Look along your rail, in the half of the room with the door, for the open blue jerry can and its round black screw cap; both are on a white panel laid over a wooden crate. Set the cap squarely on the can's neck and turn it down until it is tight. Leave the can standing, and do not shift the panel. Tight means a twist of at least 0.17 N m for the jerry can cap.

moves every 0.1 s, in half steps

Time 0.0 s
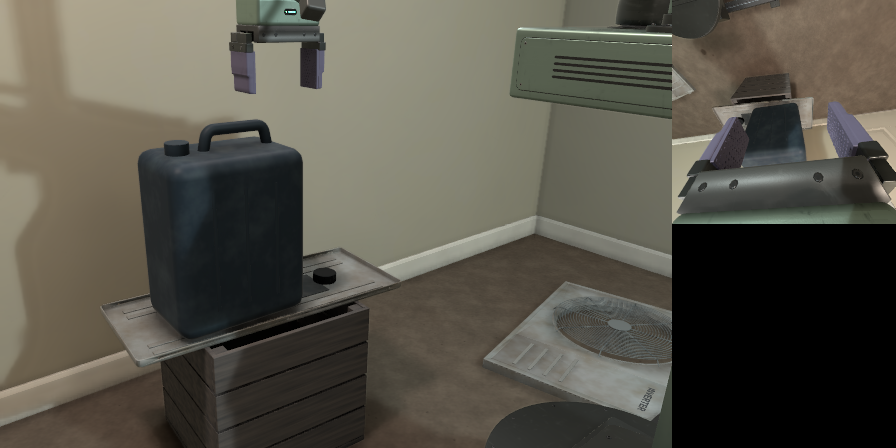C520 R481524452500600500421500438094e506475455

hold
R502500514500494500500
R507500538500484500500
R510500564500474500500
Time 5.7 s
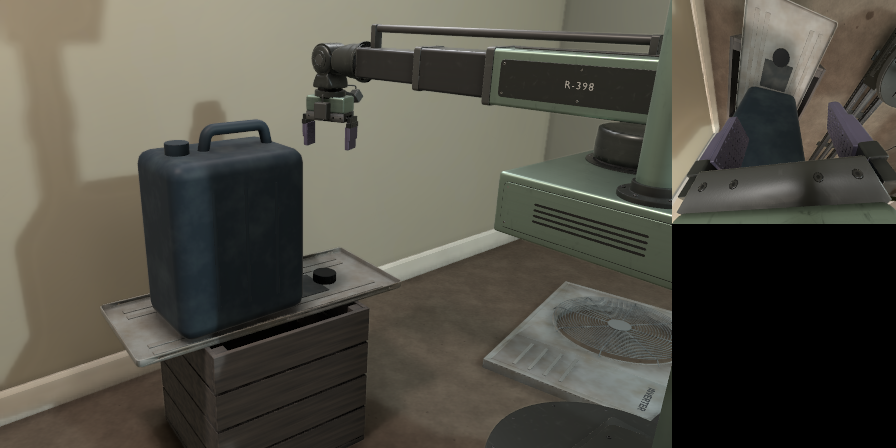C520 R499574588500600500589500454094e517525570

R500554500e500542500
R500556500e500542500
R500556500e500542500
R500556500e500542500
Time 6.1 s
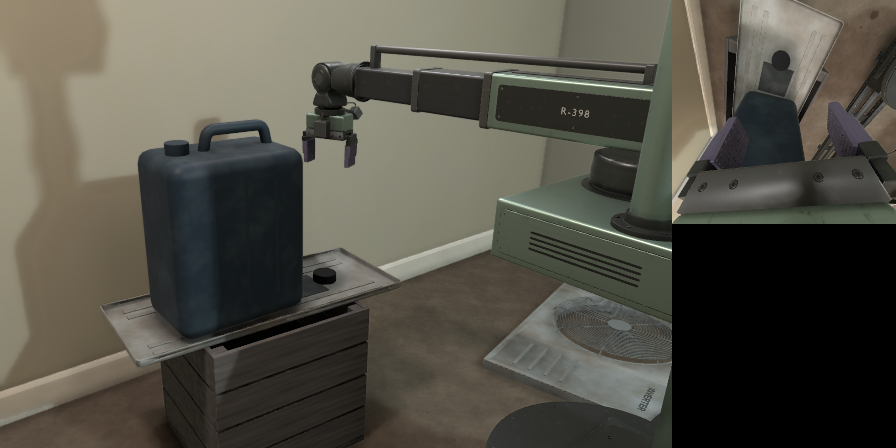C520 R499584588500600500589500454094e517535570

R500556500e500542500
R500556500e500542500
R500556500e500542500
R500556500e500542500
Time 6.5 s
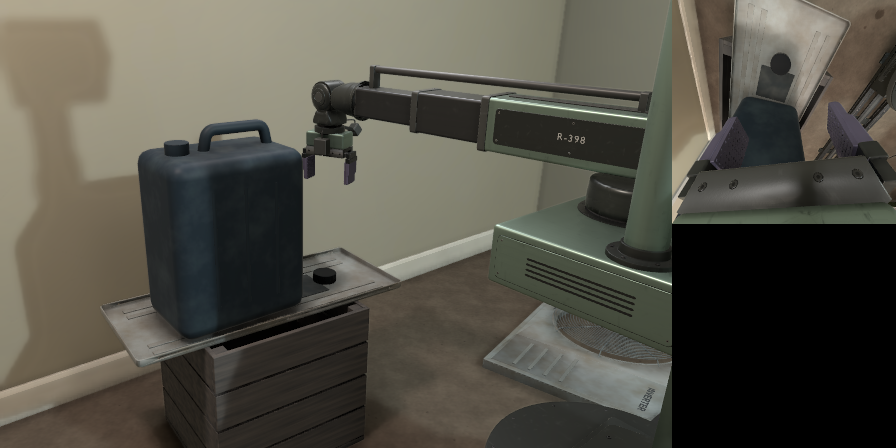C520 R499594588500600500589500454094e517545570

R500556500e500542500
R500554500e500542500
R500552500e500542500
R500544500e500542500
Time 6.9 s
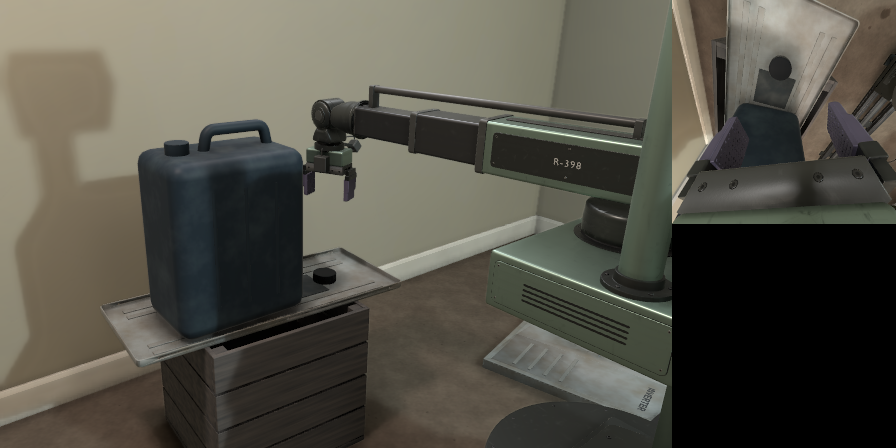C520 R499602588500600500589500454094e517555570

R499534502e500534500
R500522500e500522500
R500512500e500512500
hold
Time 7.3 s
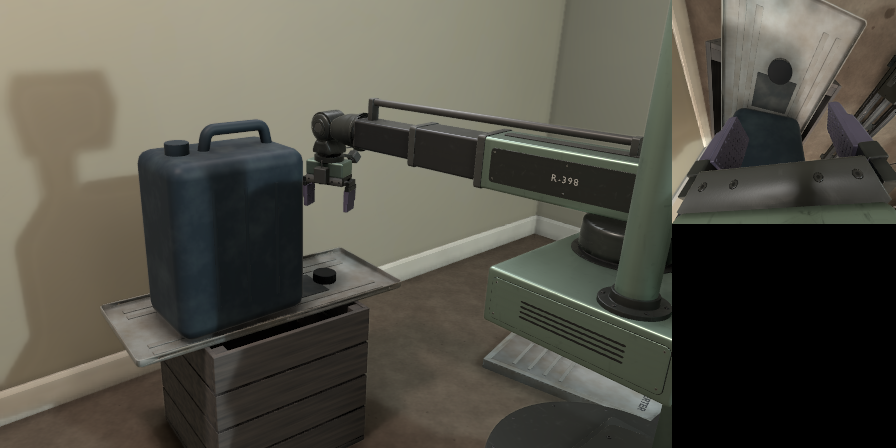C520 R499609588500600500589500454094e517561570

hold
hold
R500502500
R500512500e502512501
R500526500e502526501
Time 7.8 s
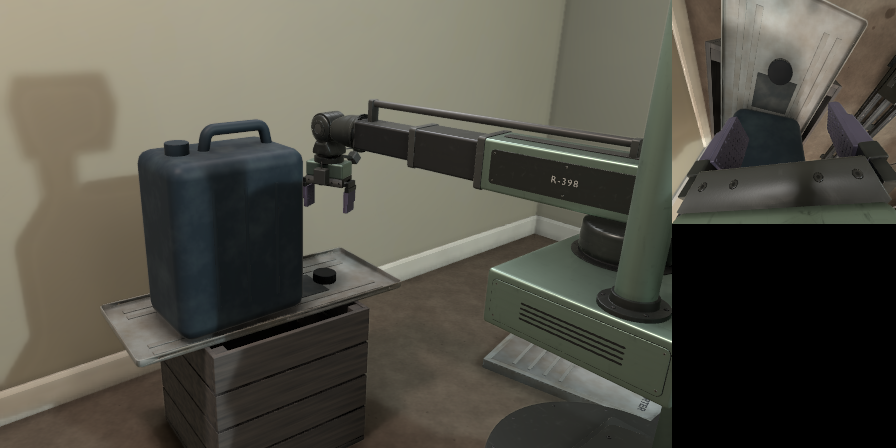C520 R499610588500600500589500454094e517562570

R500540500e500536500
R500550500e500542500
R500558500e500544500
R500556500e500542500
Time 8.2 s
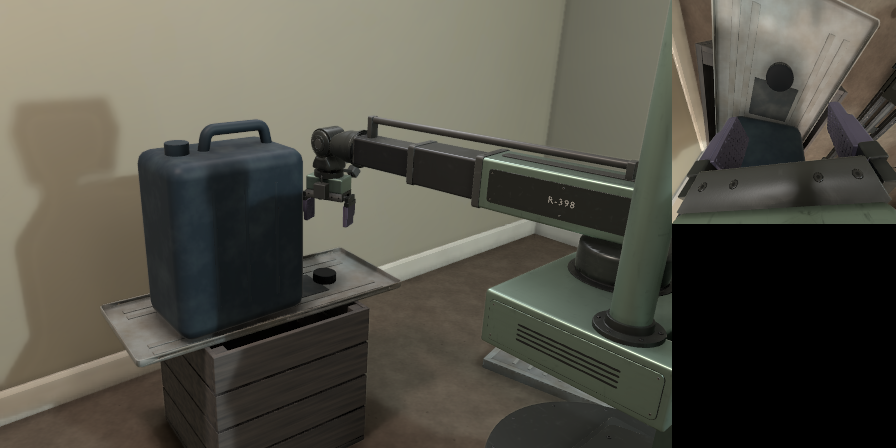C520 R499620588500600500589500454094e517571570

R500554500e500542500
R500556500e500542500
R500556500e500542500
R500556500e500542500
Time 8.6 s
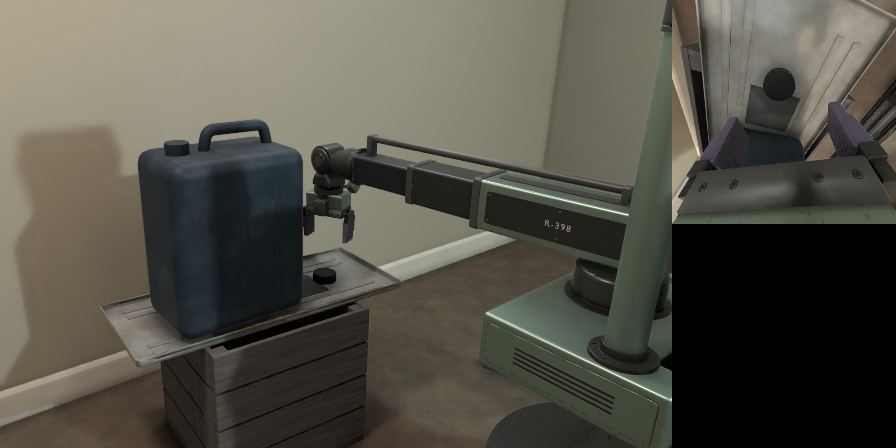C520 R499630588500600500589500454094e517581570

R500556500e500542500
R500556500e500542500
R500556500e500542500
R500552500e500542500
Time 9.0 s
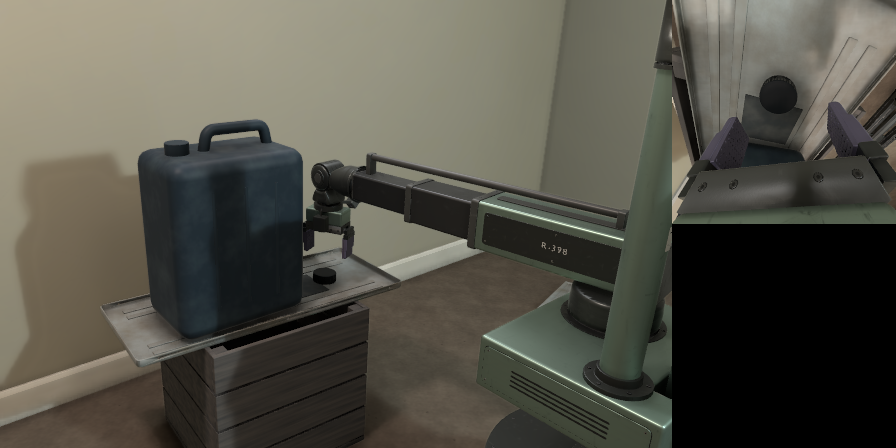C520 R499640588500600500589500454094e517591570

R500542500e500542500
R500528500e500528500
hold
hold
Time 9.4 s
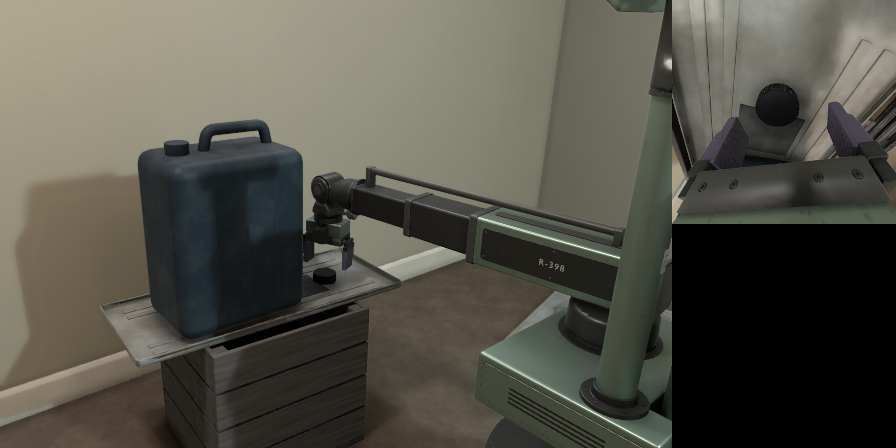C520 R499646588500600500589500454094e517597570

R494498504500500500477
R488500508
R489500506
hold
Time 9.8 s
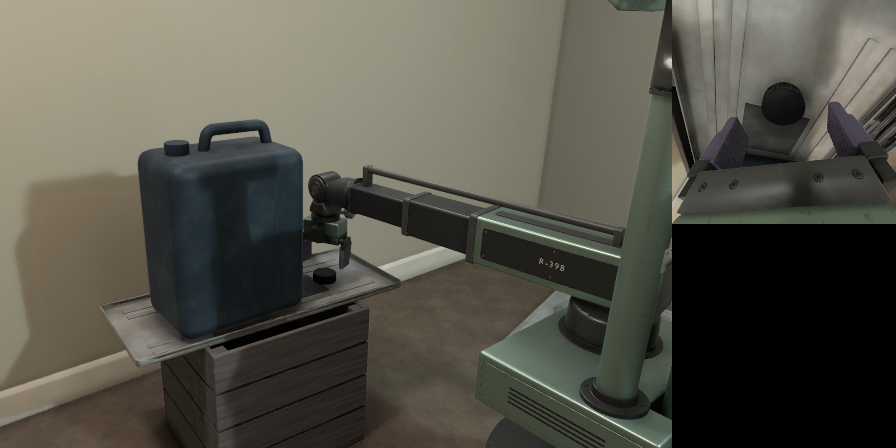C520 R497646589500600500589500454093e515597571

hold
hold
hold
hold
R500504500
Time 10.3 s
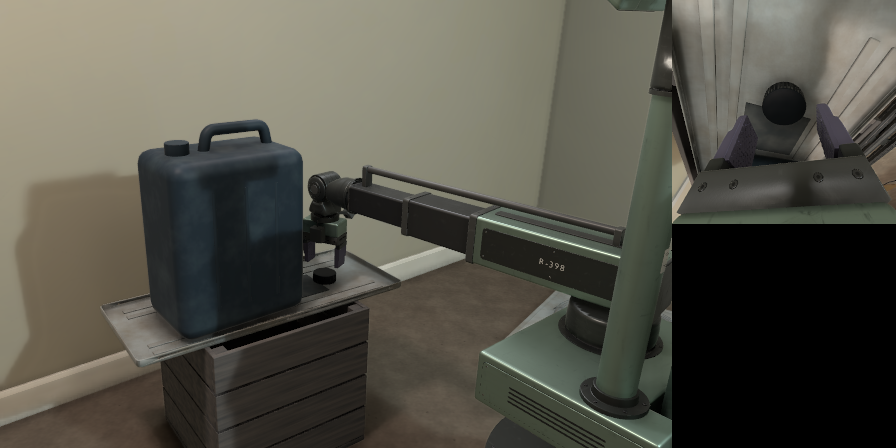C520 R497646589500600500589500454071e515597571

R500518500e503518499
R500534500e503534499
R500544500e503542499
R500542500e503542499
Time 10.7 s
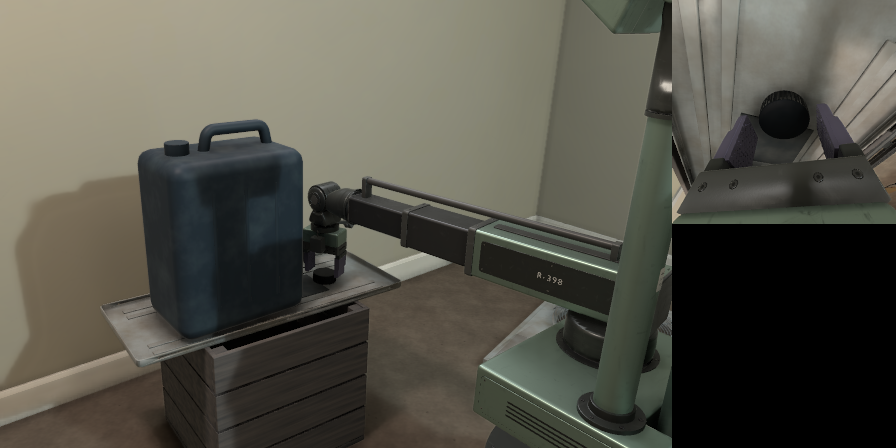C520 R497653589500600500589500454071e515603571

R500532500e503532499
hold
hold
hold
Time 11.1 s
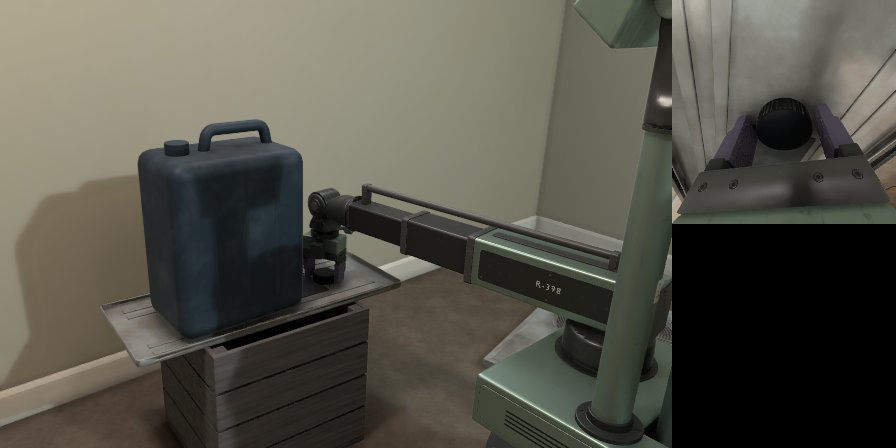C520 R497656589500600500589500454071e515607571

hold
hold
R500500500500500500478
hold
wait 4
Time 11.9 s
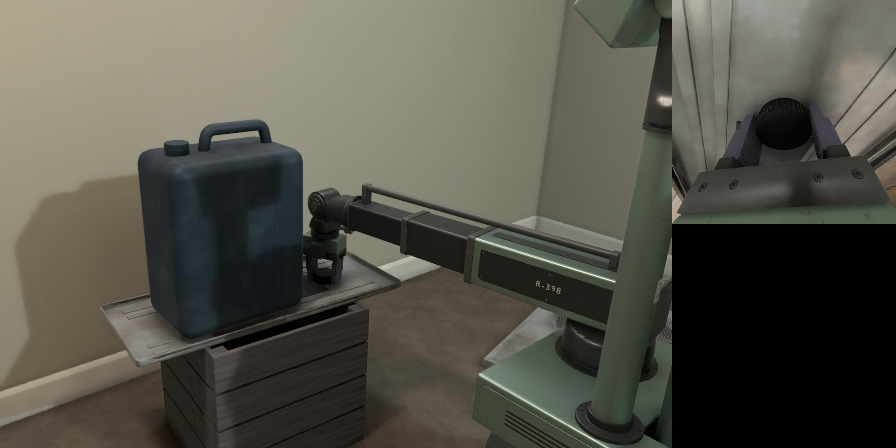C520 R497656589500600500589500454056e515607571

hold
hold
R500500500500500500492
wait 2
R500496500
R500482500e503482499
R500466500e503466499
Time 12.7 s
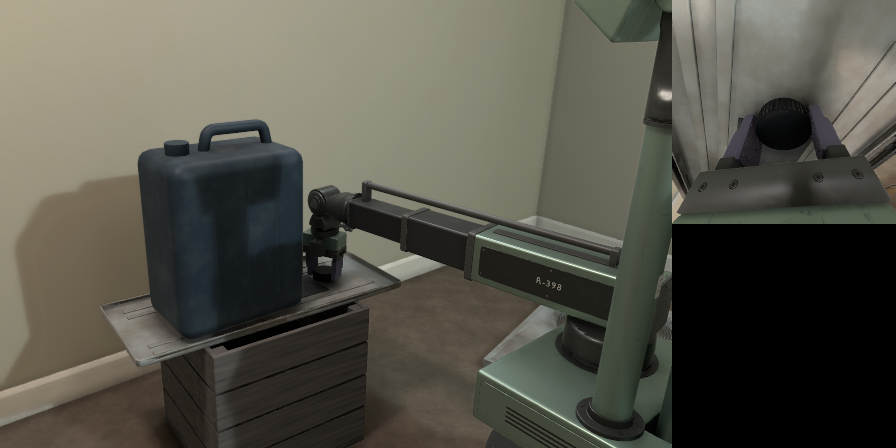C520 R497653589500600500589500454056e515606571

R500456500e503458499
R500458500e503458499
R500468500e503468499
R500484500e503484499
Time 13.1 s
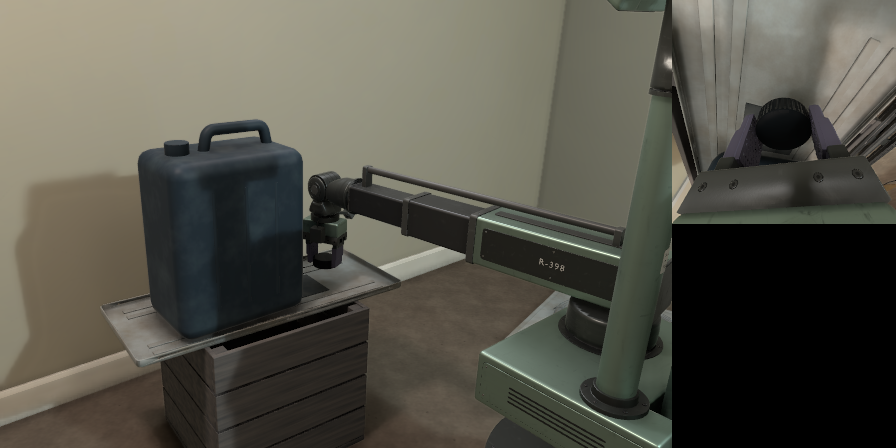C520 R497645589500600500589500454056e515597571

hold
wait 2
R500498500
R500492500e501492498
R500484500e501484498
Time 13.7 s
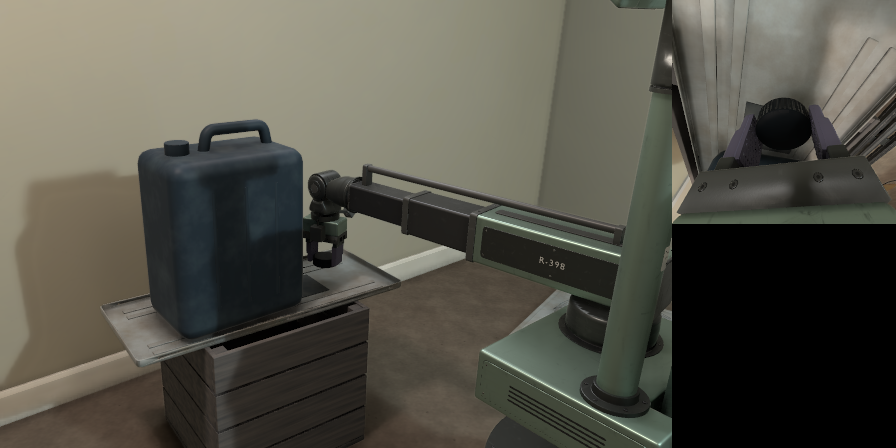C520 R497645589500600500589500454056e515596571

R500476500e503478499
R500472500e503472499
R500466500e503466499
R500460500e501462498
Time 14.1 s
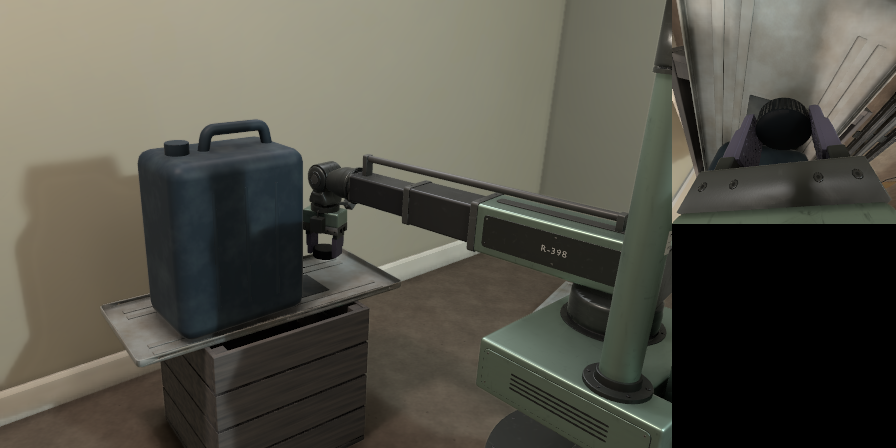C520 R497638589500600500589500454056e515590571

R500454500e501458498
R500448500e501458498
R500442500e503456499
R500444500e503458499
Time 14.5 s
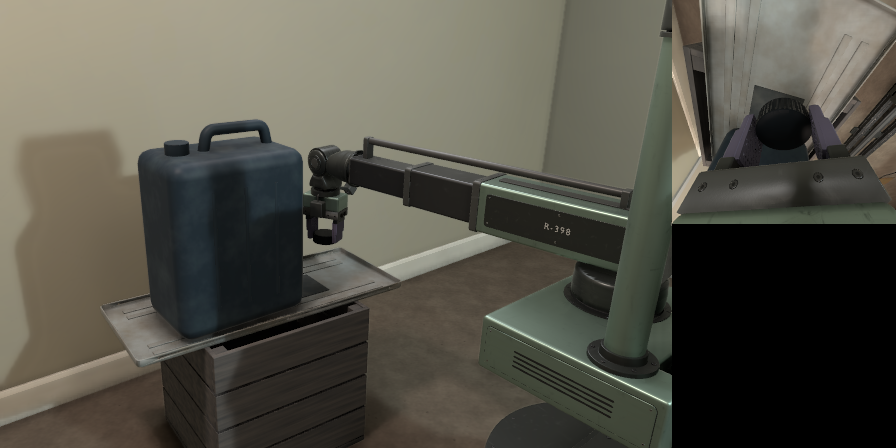C520 R497629589500600500589500454056e515580571

R500444500e503458499
R500446500e501458498
R500444500e501458498
R500444500e501458498
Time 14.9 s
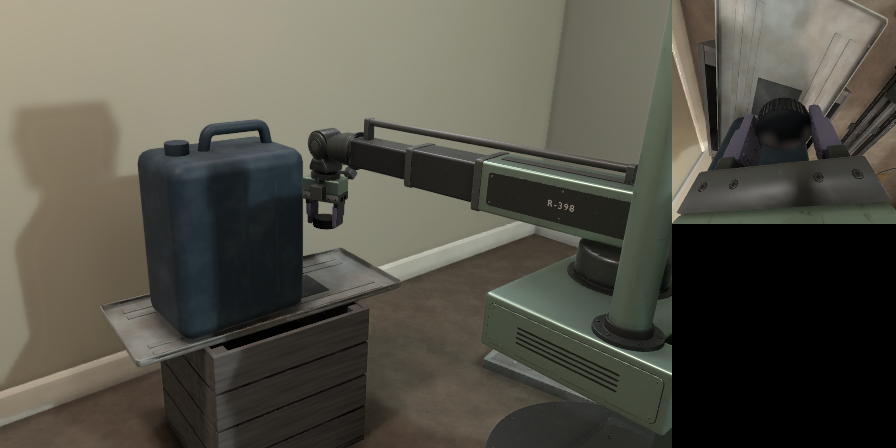C520 R497619589500600500589500454056e515570571

R500444500e503458499
R500446500e503458499
R500444500e501458498
R500444500e501458498
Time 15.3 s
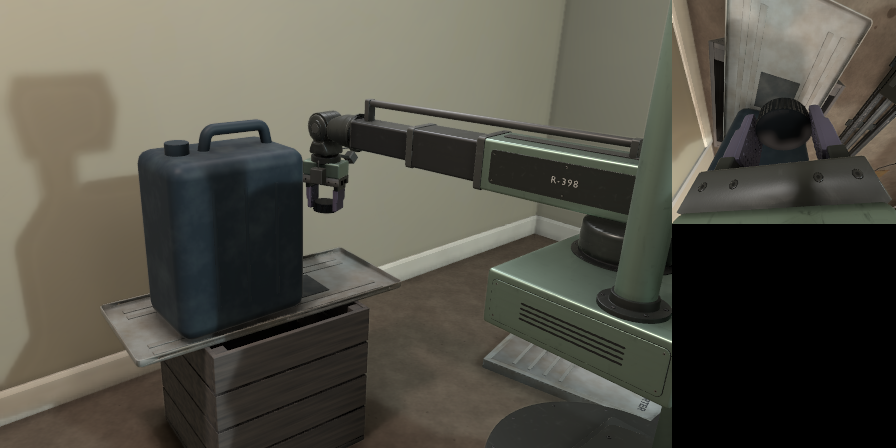C520 R497609589500600500589500454056e515560571

R500444500e501458498
R500444500e503458499
R500442500e503458499
R500442500e501458498
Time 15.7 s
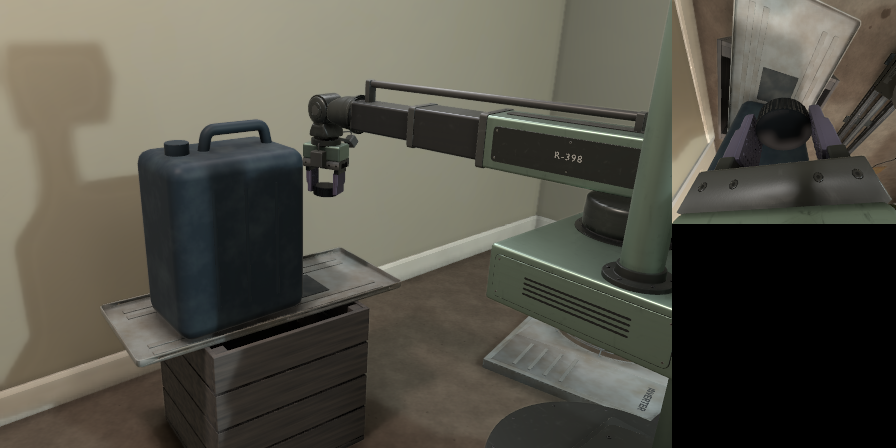C520 R497599589500600500589500454056e515550571

R500444500e501458498
R500444500e501458498
R500444500e501458498
R500444500e501458498
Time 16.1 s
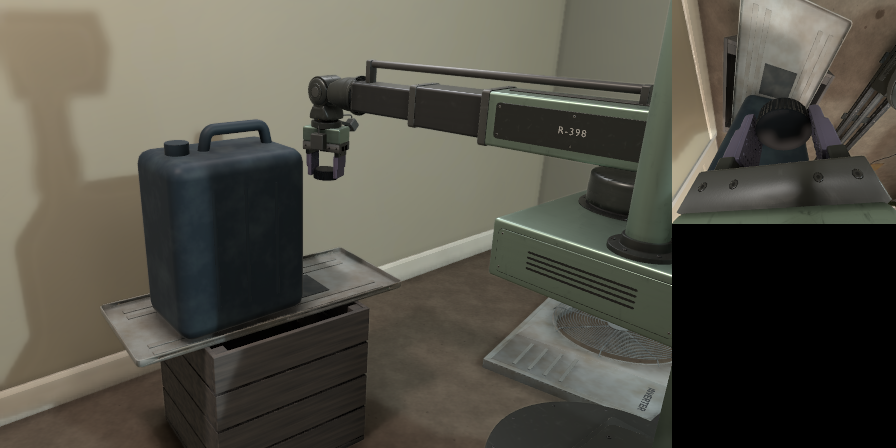C520 R497589589500600500589500454056e515540571

R500442500e501458498
R500444500e503458499
R500444500e503458499
R500444500e501458498
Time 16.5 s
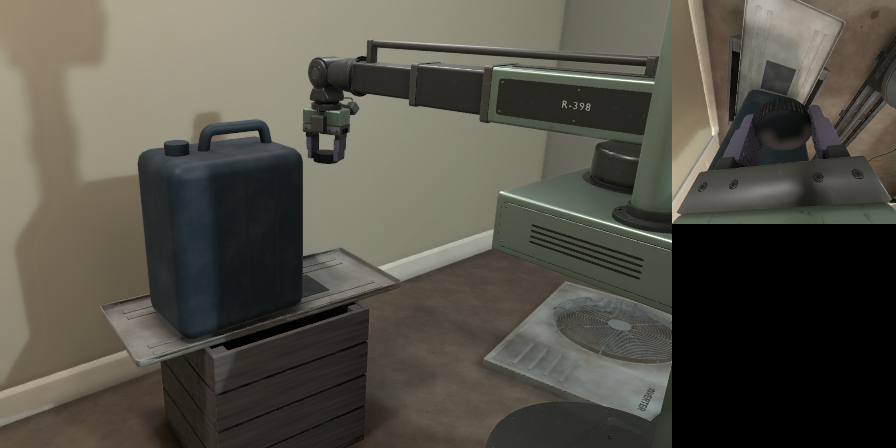C520 R497579589500600500589500454056e515530571

R500444500e501458498
R500446500e501458498
R500444500e501458498
R500442500e501458498
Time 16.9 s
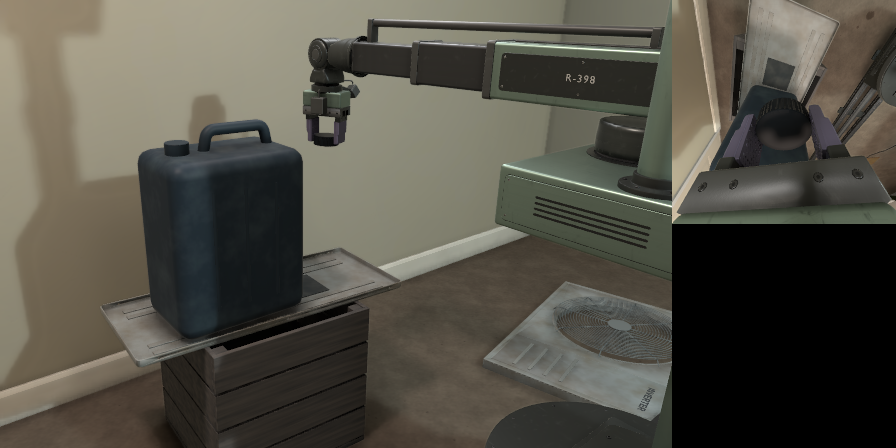C520 R497570589500600500589500454056e515520571

R500444500e501458498
R500444500e501458498
R500444500e503458499
R500444500e503458499
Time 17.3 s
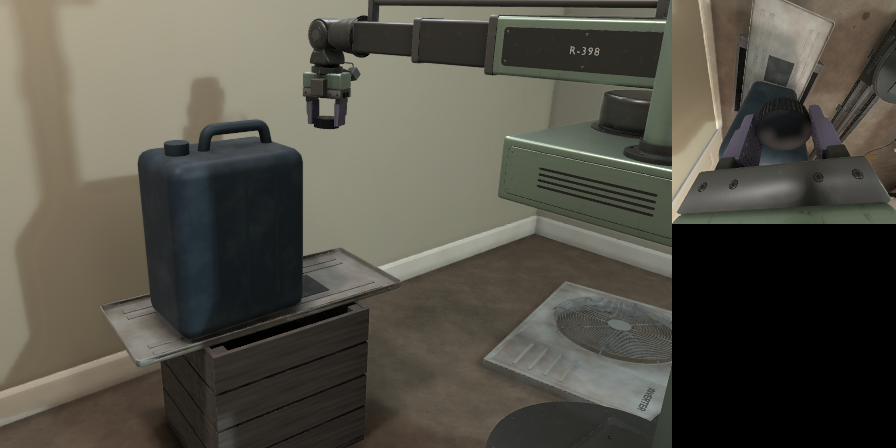C520 R497559589500600500589500454056e515510571

R500444500e501458498
R500450500e501458498
R500456500e501458498
R500466500e501466498
